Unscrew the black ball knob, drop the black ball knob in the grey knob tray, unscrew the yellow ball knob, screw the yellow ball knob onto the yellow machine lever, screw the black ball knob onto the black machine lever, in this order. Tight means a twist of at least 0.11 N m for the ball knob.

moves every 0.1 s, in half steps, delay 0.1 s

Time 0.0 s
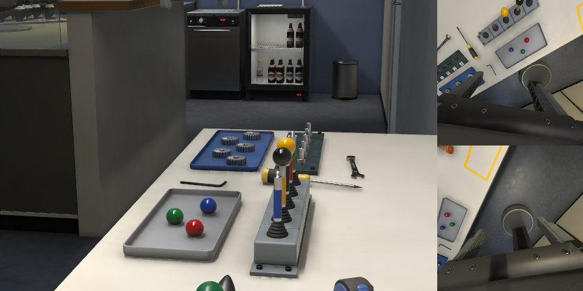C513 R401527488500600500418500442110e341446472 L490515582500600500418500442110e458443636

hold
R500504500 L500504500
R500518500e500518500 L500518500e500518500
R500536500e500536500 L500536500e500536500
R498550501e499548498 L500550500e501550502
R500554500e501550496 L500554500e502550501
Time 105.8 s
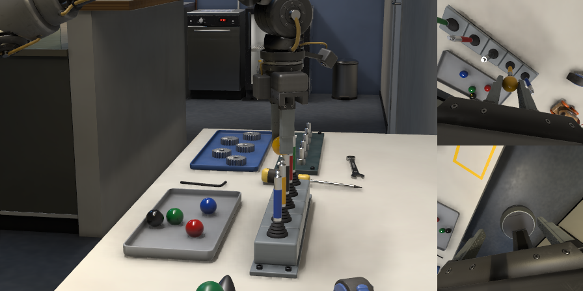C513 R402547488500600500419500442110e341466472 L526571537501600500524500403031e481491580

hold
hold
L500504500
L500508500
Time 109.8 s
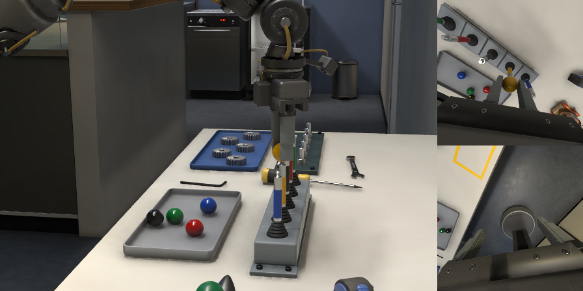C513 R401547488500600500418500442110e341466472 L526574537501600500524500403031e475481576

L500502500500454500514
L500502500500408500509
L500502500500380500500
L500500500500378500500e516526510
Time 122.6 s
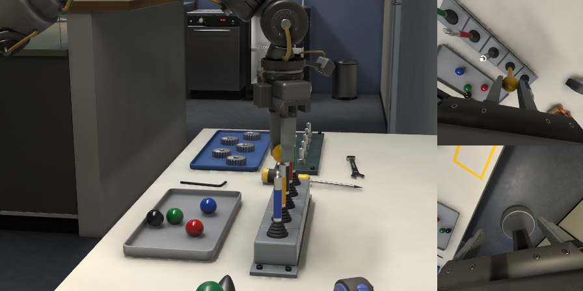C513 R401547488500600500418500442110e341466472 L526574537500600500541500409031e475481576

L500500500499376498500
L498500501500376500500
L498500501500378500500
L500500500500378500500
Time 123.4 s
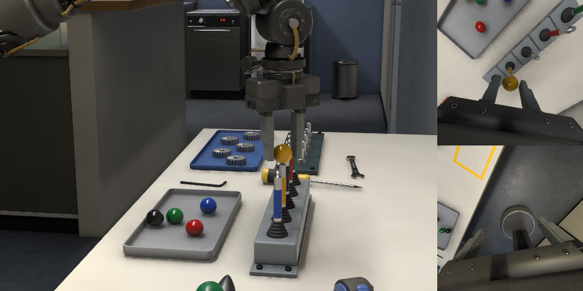C513 R401547488500600500418500442110e341466472 L526574537500600500586499550040e480490579

L500500500499378498500e501500502
L499498498499378498500e498496501
L498500501500378500500e498498501
L498500501500380500500
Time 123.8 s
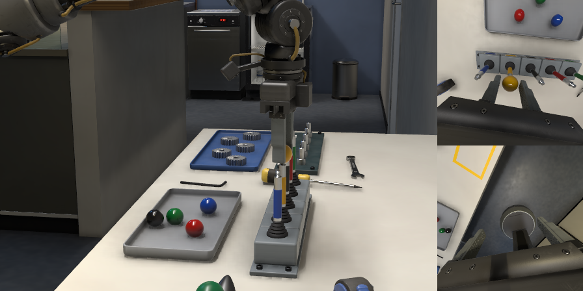C513 R401547488500600500418500442110e341466472 L526574537501600500520499598040e481491580

L500500500500378500500e499500502
L500500500500378500500
L499498498499378498500e498496501
L498500501499378498500e499496502
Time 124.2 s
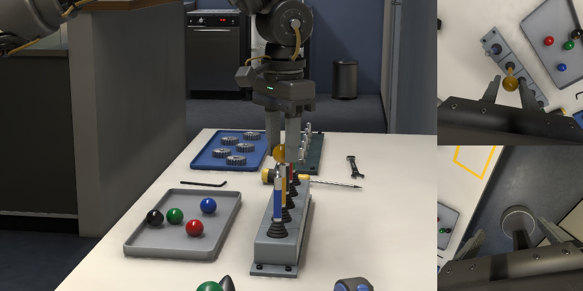C513 R401547488500600500418500442110e341466472 L526574537500600501441500581040e481491580

L500498500498376499500e499494502
L500500500498376501500
L500498500498376501500e500498500
L498500501500378500500
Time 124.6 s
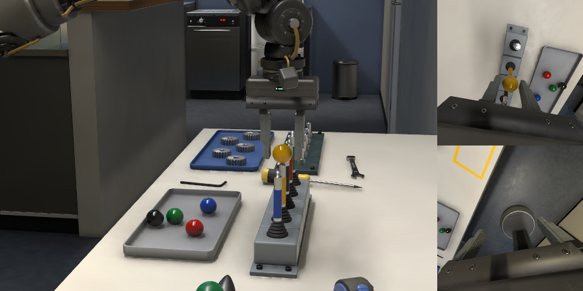C513 R401547488500600500418500442110e341466472 L526574537501600500400501510040e481491580

L498498501500378500500e499498498
L498500501500378500500e499500498
L500498500498378501500e498494501
L500500500498376501500
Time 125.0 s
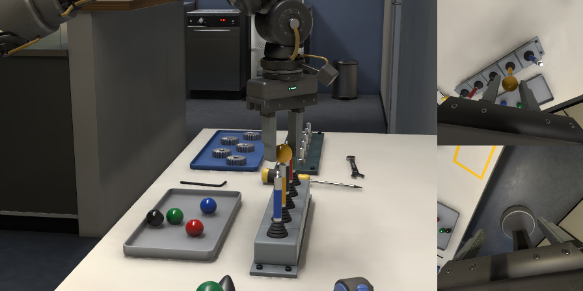C513 R401547488500600500418500442110e341466472 L526574537501600500426501433040e481491580

L500500500500392500460e500502500
L500500500500470500500
L499498498500558500500
L498500501500610500500
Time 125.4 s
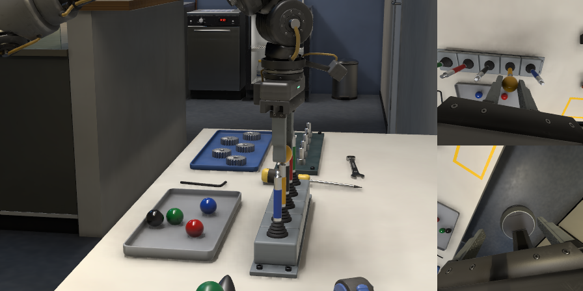C513 R402547488500600500418500442110e341466472 L526574537500600500462500407031e481491580

L498500501500622500500
L498500501500622500500
L498500501502622499500
L498500501502622499500
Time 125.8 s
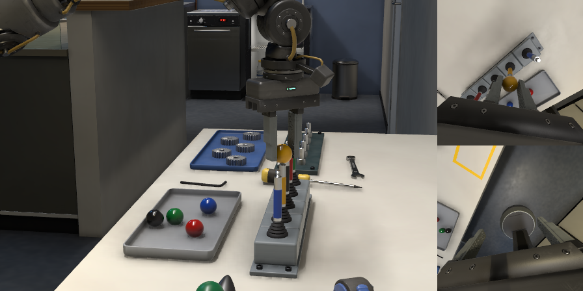C513 R401547488500600500418500442110e341466472 L526574537501600500407500464031e479487579

L498500501502622499500
L500500500502622499500
L500500500502624499500
L500500500502622499500e491490492
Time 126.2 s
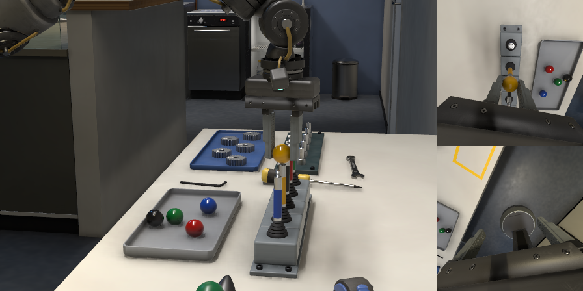C513 R401547488500600500418500442110e341466472 L526574537501600500411500545031e476482577

L500500500500622500500e498498499
L500500500501624502500e500502500
L500500500501624502500e500500500
L500500500502624499500e500500500
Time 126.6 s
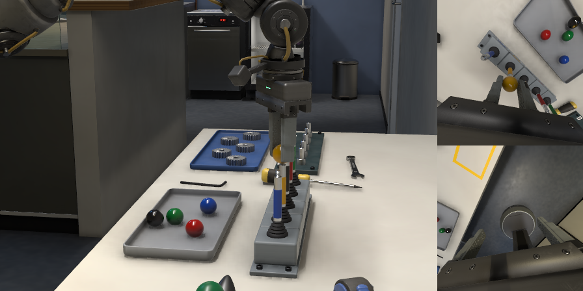C513 R401547488500600500418500442110e341466472 L526574537500600500474500597031e475481576

L500500500502622499500e500502500
L500500500500622500500e500500500
L500500500500622500500e499498498
L500500500500622500500e499500498
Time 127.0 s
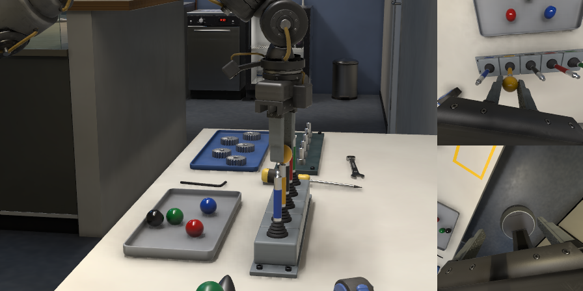C513 R401547488500600500418500442110e341466472 L526574538500600500554500584031e475481576

L500500500500624500500e500500500
L499500498500624500500e502502499
L499500498500622500500e502502499
L499500498500622500500e500500500
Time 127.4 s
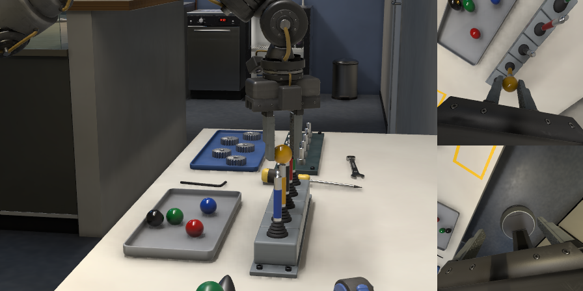C513 R401547488500600500418500442110e341466472 L526574538500600500599500516031e475481576

L499500498500624500500e500500500
L499500498500624500500e500500500
L499500498500622500500e500500500
L499500498500622500500e500500500
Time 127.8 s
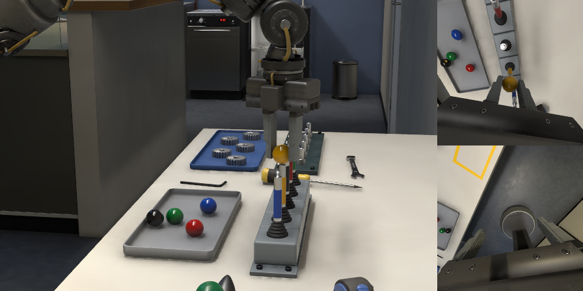C513 R401547488500600500418500442110e341466472 L526575538501600500578500437031e475481576

L498500499502616499500e502502499
L498500499502576499500
L498500499501532502500
hold
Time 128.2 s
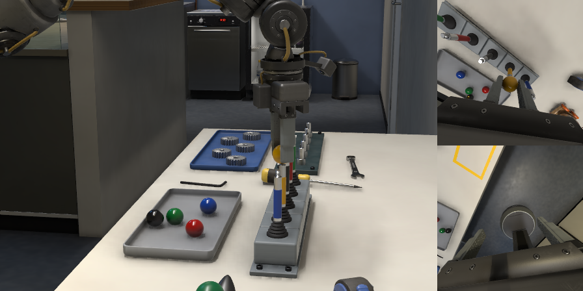C513 R402547488500600500418500442110e341466472 L526575537501600500525500403031e475481576

hold
L498500499500454500514
L498500499500406500509
L498500499500378500500
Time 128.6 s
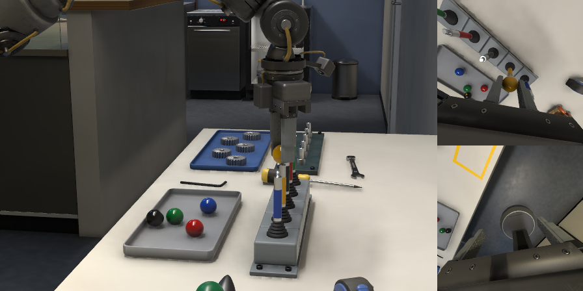C513 R401547488500600500418500442110e341466472 L526575538501600500541500409031e476482576

L498500499500376500500e514524512
L500498500500376500500
L501500502500378500500
L501500502499378498500
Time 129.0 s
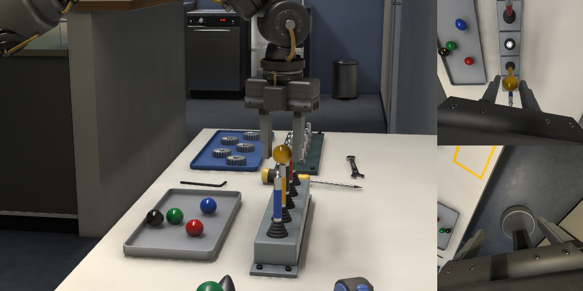C513 R401547488500600500418500442110e341466472 L526574537500600500595500469040e478486578

L498500501499376498500
L500498500499376498500e513526509
L500500500500378500500
L501502502498378501500e505510503
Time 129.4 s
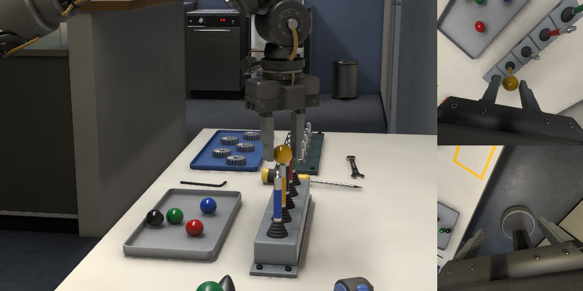C513 R401547488500600500418500442110e341466472 L526574537501600500586499550040e480490579

L500500500498378501500
L498498499500378500500e498498501
L498498499500378500500e498496499
L500498500500378500500
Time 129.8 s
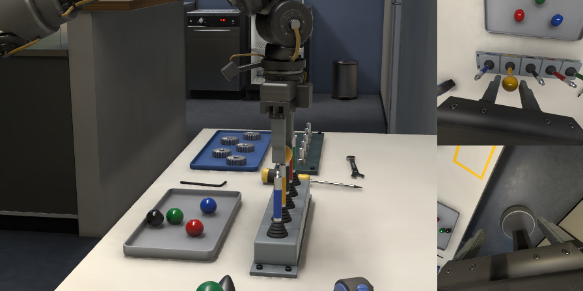C513 R401547488500600500418500442110e341466472 L526575537500600500521500598040e481492580

L500500500500376500500e499500498
L500502500500378500500e499500498
L500500500499378498500e498494501
L498498501499378498500
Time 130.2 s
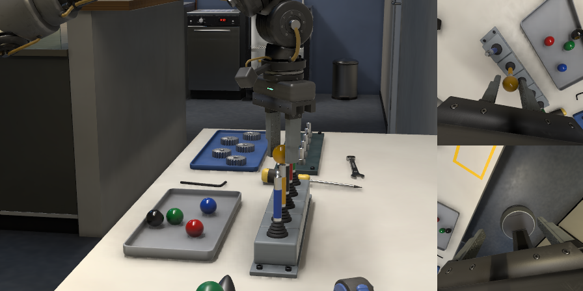C513 R402547488500600500418500442110e341466472 L526575537500600500441500581040e481491580

L498498501500378500500e500500500
L498500501498378501500e501500498
L500500500500376500500e498496499
L500500500500376500500e498498501
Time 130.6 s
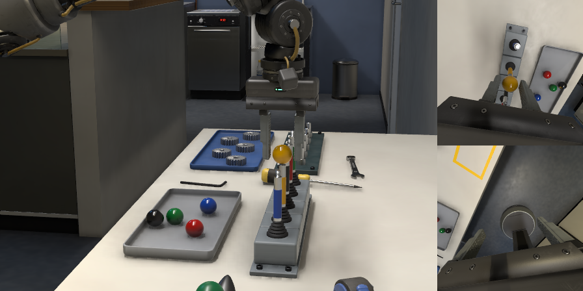C513 R401547488500600500418500442110e341466472 L526575537501600500401501510040e481491580

L500498500500378500500
L500498500498378501500e501502502
L500500500500378500500e497498503
L500500500499380498500
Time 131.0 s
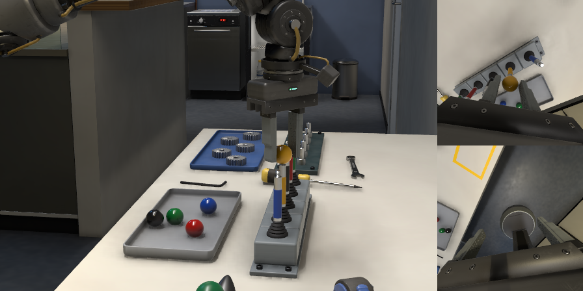C513 R401547488500600500418500442110e341466472 L526574537500600500426500433040e481492580

L498500499500392500460
L498500501500470500500e499496502
L500500500500556500500
L500498500500610500500
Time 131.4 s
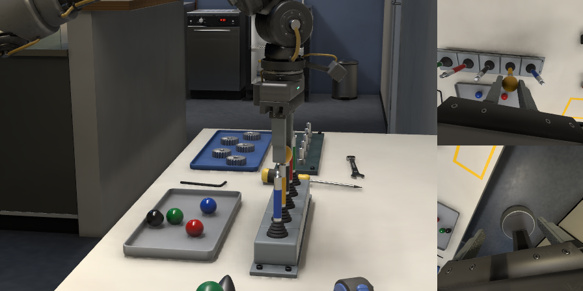C513 R402547488500600500418500442110e341466472 L526575537501600500463501407031e481492580

L500498500500622500500
L500500500500624500500
L500500500502622499500
L500500500502622499500
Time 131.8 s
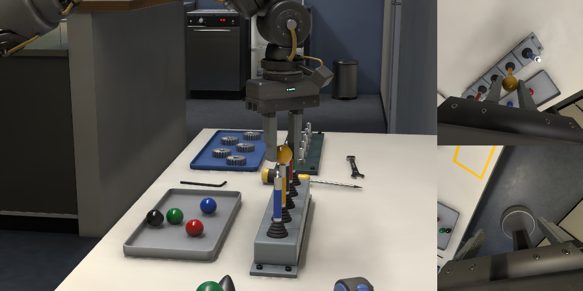C513 R401547488500600500418500442110e341466472 L526575537501600500407500464031e479487579

L500500500502622499500
L500500500502624499500
L500500500500622500500
L500498500500622500500e491486490
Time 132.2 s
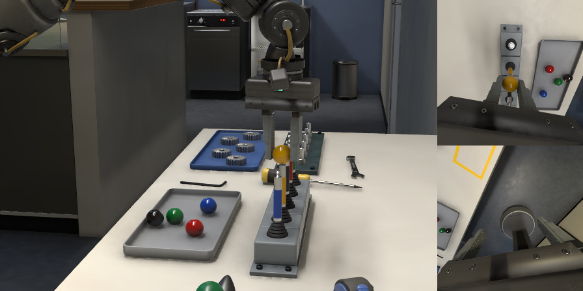C513 R401547488500600500418500442110e341466472 L526575537501600500411500545031e477483577

L500498500500622500500e496494495
L500498500502622499500e499500498
L500498500502622499500e499500498
L500498500502622499500e499500498
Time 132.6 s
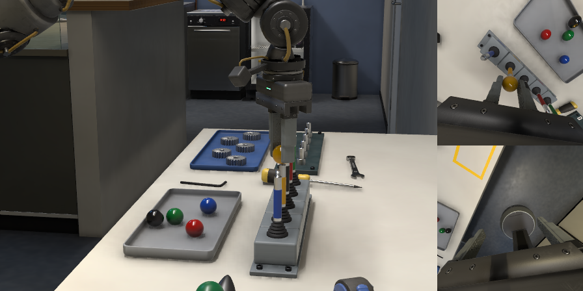C513 R401547488500600500418500442110e341466472 L526575537500600500474500597031e476481576

L500500500500624500500e499500498
L500500500500622500500e499500498
L500500500500622500500e499500498
L500500500502624499500e500500500
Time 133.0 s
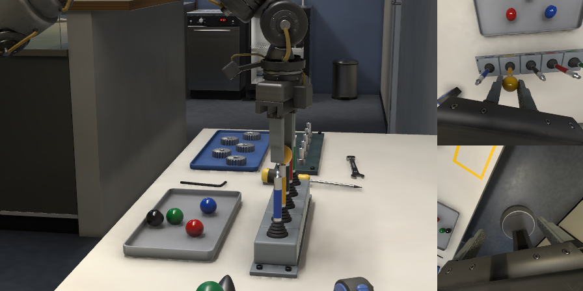C513 R401547488500600500418500442110e341466472 L526575537501600500554500584031e475481576

L500500500502624499500e500500500
L500500500500622500500e500500500
L500500500500622500500e500500500
L500500500500624500500e500500500
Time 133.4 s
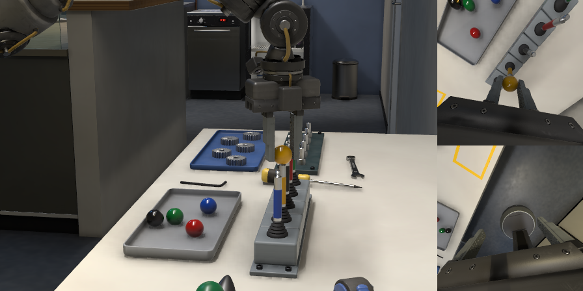C513 R401547488500600500418500442110e341466472 L526575537501600500599499516031e475481576

L500500500502624499500e502502499
L500500500502622499500e502502499
L500500500501622502500e502502499
L500500500501624502500e500500500
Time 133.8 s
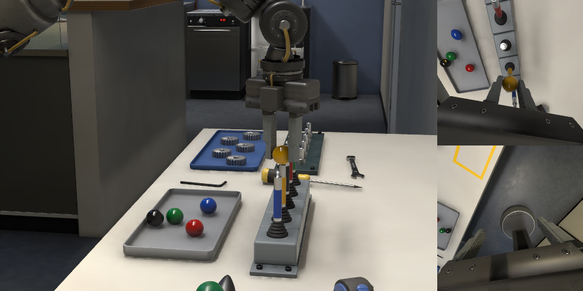C513 R401547488500600500418500442110e341466472 L526575537501600500578499437031e475481576

L500500500501616502500e499500498
L500500500502574499500
L500500500502532499500
hold
